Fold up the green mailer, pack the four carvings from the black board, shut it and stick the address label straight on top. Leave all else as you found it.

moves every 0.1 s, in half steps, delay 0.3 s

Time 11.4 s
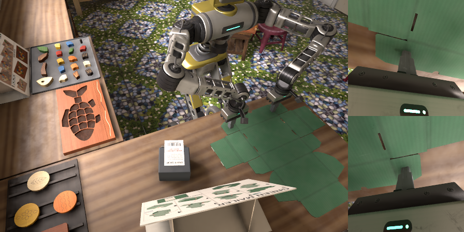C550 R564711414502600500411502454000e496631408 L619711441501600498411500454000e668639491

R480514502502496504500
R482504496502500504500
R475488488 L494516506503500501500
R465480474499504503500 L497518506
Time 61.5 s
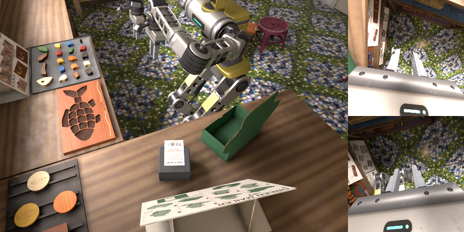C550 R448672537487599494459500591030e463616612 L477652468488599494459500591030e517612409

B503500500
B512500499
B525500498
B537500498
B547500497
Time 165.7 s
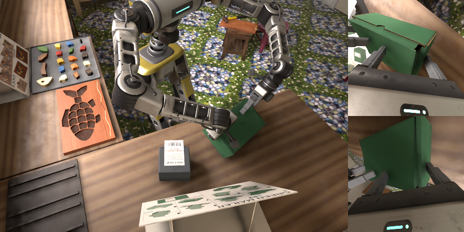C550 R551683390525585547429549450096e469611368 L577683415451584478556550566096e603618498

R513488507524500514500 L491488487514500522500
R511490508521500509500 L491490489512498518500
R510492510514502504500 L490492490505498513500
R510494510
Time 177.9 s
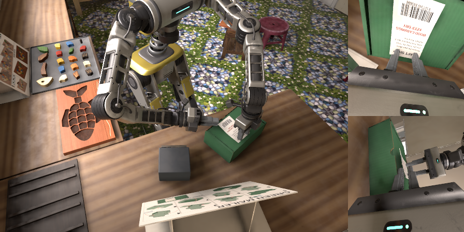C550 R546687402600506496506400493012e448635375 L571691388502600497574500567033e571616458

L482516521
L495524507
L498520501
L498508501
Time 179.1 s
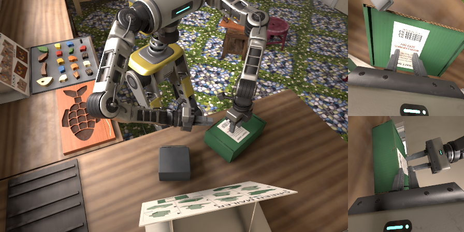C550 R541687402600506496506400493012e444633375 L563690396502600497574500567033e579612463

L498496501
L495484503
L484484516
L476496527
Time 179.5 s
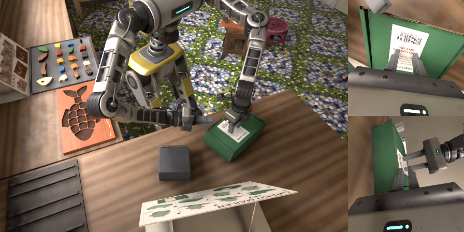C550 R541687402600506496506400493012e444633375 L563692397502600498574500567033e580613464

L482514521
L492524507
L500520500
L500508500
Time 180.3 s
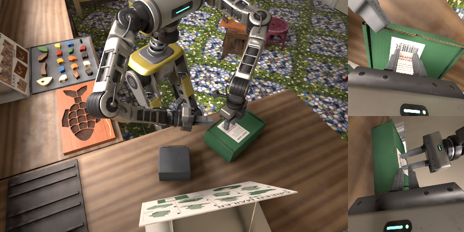C550 R541687402600506496506400493012e444633375 L559692401502600497574500567033e582612465

L482514521
L494524506
L498520501
L498506501
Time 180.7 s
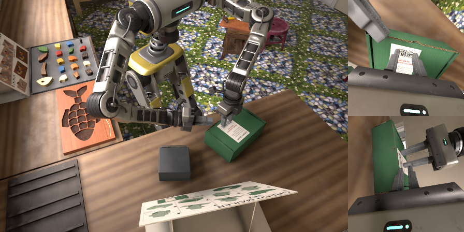C550 R541687402600506496506400493012e444633375 L555690405502600497574500567033e584609466

L498488501
L503470505
L522470524
L545488548
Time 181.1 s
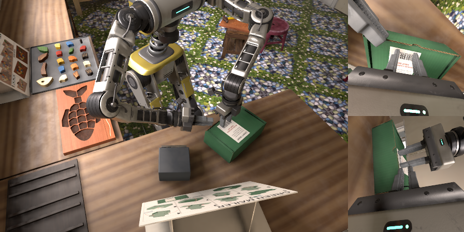C550 R541687402600506496506400493012e444633375 L555692405502600497574500567033e584610466

L556500560
L553504558
L531522535
L511540512
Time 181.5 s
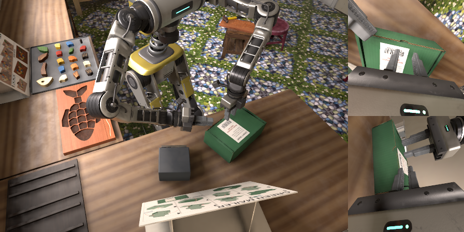C550 R541687402600506496506400493012e444633375 L562688412502600497574500567033e589607472

L501532502
L500510500
L500498500
L500484500
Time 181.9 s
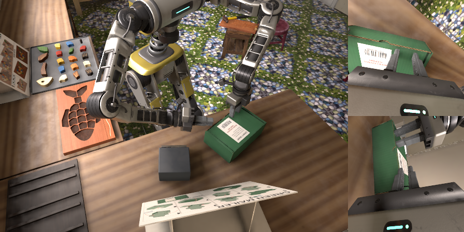C550 R541687402600506496506400493012e444633375 L567693418502600497574500567033e595608479

L500456500
L500436500
L500454500
hold
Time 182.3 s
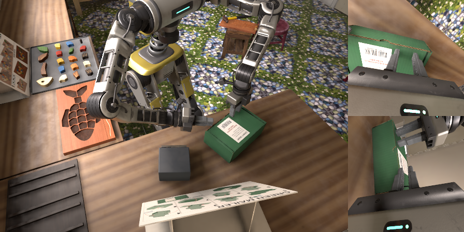C550 R541687402600506496506400493012e444633375 L567690418502600498574500567033e595607479

hold
hold
hold
R490462499 L518466515500500500517
R482428501 L533438530e523454542
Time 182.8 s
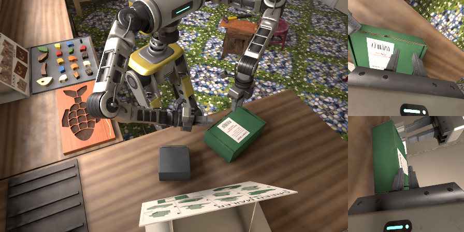C550 R541687402600506496506400493012e444633375 L567683418502600497574500567033e597602480

R485444502499500498500e468468495 L526450522
R496480500 L508484510
hold
hold
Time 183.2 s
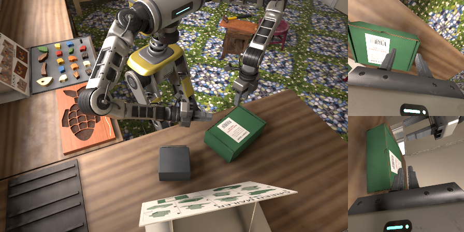C550 R539678403600506495506400494012e439629374 L572674422503600497574500567050e599598485

hold
hold
R495486462514500513538 L528488510499500498500
R491468425529500527500 L557476521495500496500
R487460411534500532500 L568470528492500493500
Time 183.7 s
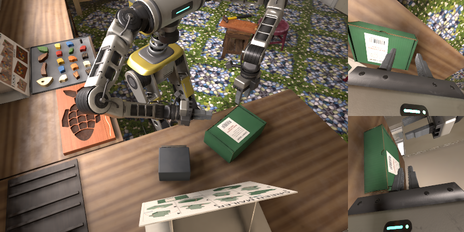C550 R539677402600506496506400494012e438627374 L572674423502600497574500567050e600595486

R487462418533500530500 L563472527493500495500
R490472437526500522500 L549480519495500496500
R493482458518500515500 L532486512
R496486468513500511500 L524490510498498496500
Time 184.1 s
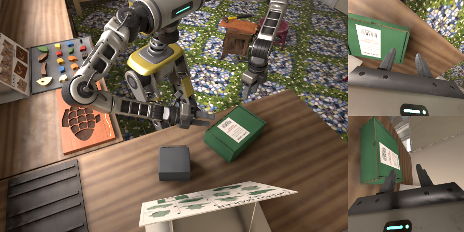C550 R537672390598522498521405477050e429615374 L582670426505600494574500567050e603593494

R496486468511500512500 L524490510
R496486468513500511500 L525490509498500496500
R494490473509502509500 L520492507
R497494486505502504500 L509496504
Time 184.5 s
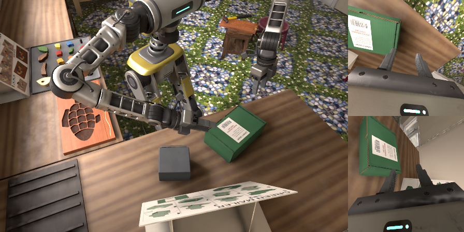C550 R535667379594535503533413463050e423609376 L590666430508599491574500567050e605591501

hold
hold
hold
hold
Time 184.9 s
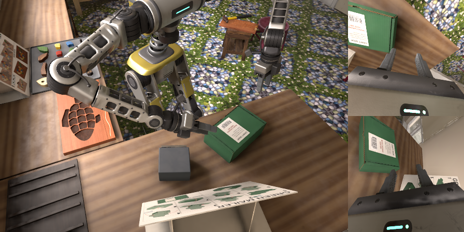C550 R534664374591540504538418458050e423604376 L594664431509599490574500567050e606591504

hold
hold
hold
hold
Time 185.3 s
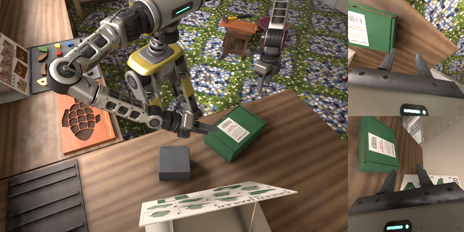C550 R534664374591540504538418458050e423604376 L594664431509599490574500567050e606591504

hold
hold
hold
hold
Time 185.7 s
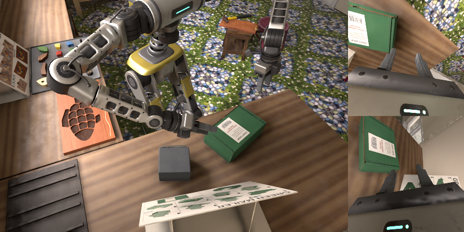C550 R534664374591540504538418458050e423604376 L594664431509599490574500567050e606591504

done
